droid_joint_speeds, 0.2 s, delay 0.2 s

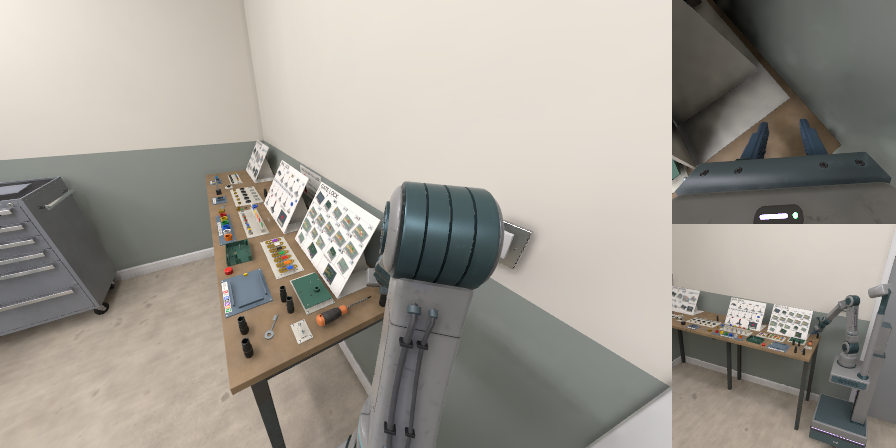R joints 52 9 12 132 36 4 -43, 428 -299 39, 48 -33 -81, -55 -83 0, 44. Torso joints 401. Base. Head -28 29. Camera 3 107 589, 77 -42 -49, -48 -88 0

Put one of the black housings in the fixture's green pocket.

[0.03, 0.01, 0.02, 0.00, 0.00, -0.01, 0.00, 0.60, 0.000, 0.000, 0.000, 0.00, 0.00, 0.00]
